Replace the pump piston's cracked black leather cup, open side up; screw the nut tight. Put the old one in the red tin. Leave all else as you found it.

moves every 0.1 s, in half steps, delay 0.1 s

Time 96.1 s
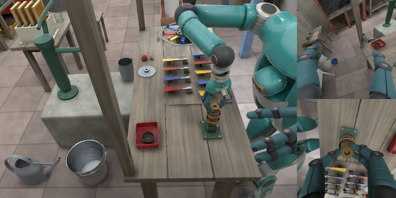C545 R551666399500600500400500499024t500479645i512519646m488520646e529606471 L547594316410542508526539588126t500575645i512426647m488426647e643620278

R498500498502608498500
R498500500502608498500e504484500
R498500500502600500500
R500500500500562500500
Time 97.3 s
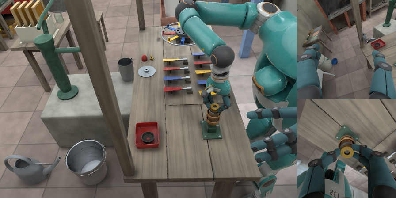C545 R550666399500600500433500574028t500476646i512521647m488521647e530603471 L547594316410542508526539588126t500575645i512426647m488426647e643620278

R500502500500488500500t500497500i500503500m500504500
R500500500500454500500
R500500500498416500500i500503500
R500500500498396500500
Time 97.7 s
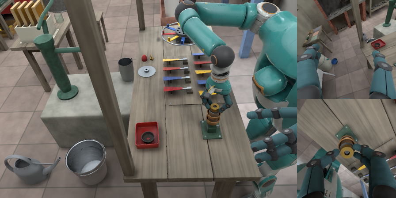C545 R551666399500600500412500548034t500474646i512524647m488525647e530605471 L547594315410542508526539588126t500575645i512426647m488426647e643620278

R500500500498392500500e498506500
R500500500498392500500
R500500500498392500500
R500498500498392500500
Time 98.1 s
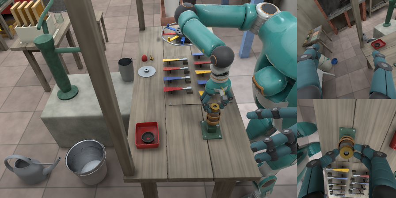C545 R551666399500600500405500469035t500473646i512525647m488525647e529607471 L547594315410542508526539588126t500575645i512426647m488426647e643620278

R500500502498394500500
R500500500498394502500e500506500
R500502500498392502500
R500500500498392500500
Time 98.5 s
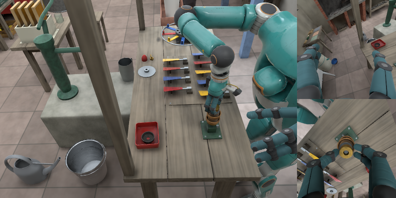C545 R551666399500600500456499410035t500473646i512526647m488525647e529609471 L547593315410542508526540588126t500575645i512426647m488426647e643620278

R500500502500394500500
R500500500498392500500e500504498
R500500500498392500500
R500500500498394500500
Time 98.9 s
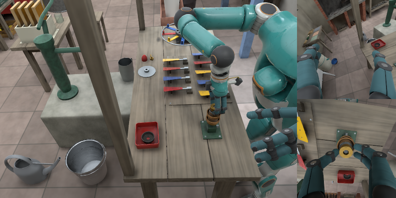C545 R551666399500600500534500406035t500473646i512526647m488525647e529611472 L547593315410542508526539588126t500575645i512426647m488426647e643620278

R500500500498394500500
R500500500498392502500
R500500500498392502500e498504498
R500500500498392500500
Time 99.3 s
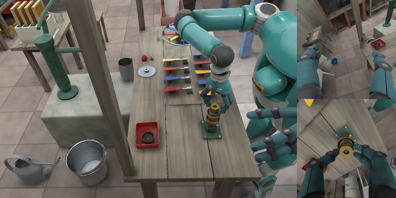C545 R551666399500600500591500459035t500473646i512526647m488525647e529613471 L547594316410542508526539588126t500575645i512426647m488426647e643620278

R500500500498392500500
R500500500498392500500
R500502500500392500500e502502498
R500500500498394502500
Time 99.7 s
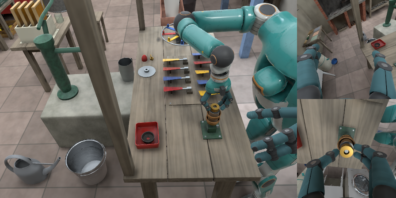C545 R551666399500600500593500537035t500473646i512526647m488525647e528615471 L547594316410542508526539588126t500575645i512426647m488426647e643620278

R500498500498392502500
R500502502498392500500
R498500500498392500500
R500500500498394500500
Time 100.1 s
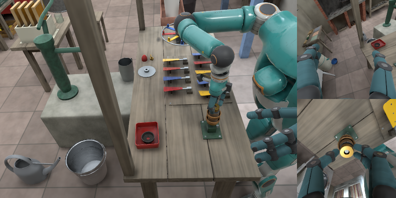C545 R550666399500600500538500593035t500473646i512526647m488525647e529616471 L547594315410542508526539588126t500575645i512426647m488426647e643620278

R500500500498400500500e498500498
R500500500500438500500
R500500500500478500500
R500498500
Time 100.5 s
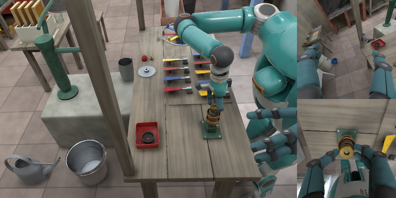C545 R550666399500600500491500600035t500473646i512526647m488525647e528616471 L547594315410542508526539588126t500575645i512426647m488426647e643620278

hold
Rt500505500i500495500m500495500
Rt500506500m500494500
Rt500506500i500495500
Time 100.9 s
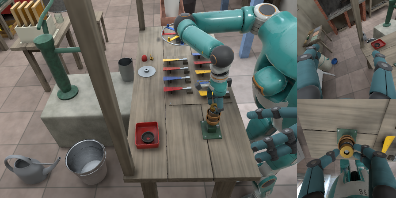C545 R551666399500600500491500600029t500476646i512523647m488522647e528616471 L547594315410542508526539588126t500575645i512426647m488426647e643620278

Rt500501500i500495500m500494500
Rt500502499i500499499m500498499
Rt500507497i500496498m500496498
Rt500512496i500493497m500493497
Rt500514495i500491497m500491497
R500500500500506500500
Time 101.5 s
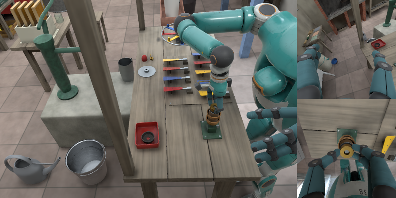C545 R551666399500600500491500600025t500478645i512521646m488520646e528616471 L547594315410542508526539588126t500575645i512426647m488426647e643620278

R500500500500544500500
R500500500502586500500
R500500502502606500500
R500500500502608500500
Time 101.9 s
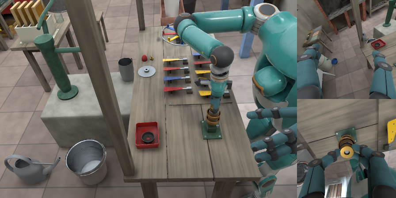C545 R550666399500600500542500591024t500478645i512521646m488519646e528616471 L547594315410542508526539588126t500575645i512426647m488426647e643620278

R500500500502608500500
R500500500502608500500e502488500
R502498500502608500500
R502500500502610500500
